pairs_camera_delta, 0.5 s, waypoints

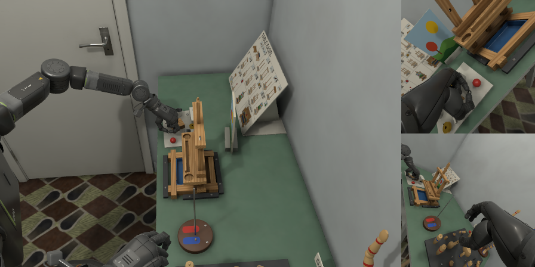R -105 271 736, 28 42 86, 59 -78 18, 46, tips 15 16 124, 24 77 125, 6 77 125, -10 40 66, -21 39 59. L -132 -4 1406, 1 71 71, -98 -13 14, 0, tips 18 -35 106, 19 -56 108, 7 -44 66, -10 -41 59, -21 -40 53. Base. Camera 1021, 0 -71 -71

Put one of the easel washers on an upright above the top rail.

R: position x=+0 y=+0 z=+0 grip=-1 thumb thumb_x=+0 thumb_y=+0 thumb_z=+0 index index_x=+0 index_y=+0 index_z=+0 middle middle_x=+0 middle_y=+0 middle_z=+0 ring ring_x=+0 ring_y=+0 ring_z=+0 little little_x=+0 little_y=+0 little_z=+0 | L: position x=+2 y=-6 z=-8 rotation rx=+0.2 ry=-0.1 rz=+0.1 grip=-1 thumb thumb_x=+0 thumb_y=-3 thumb_z=-1 index index_x=+1 index_y=+2 index_z=-1 middle middle_x=+0 middle_y=+0 middle_z=+1 ring ring_x=+0 ring_y=-1 ring_z=+1 little little_x=+1 little_y=+0 little_z=+0 | base forward=+0 left=+0 turn_left=+0.0
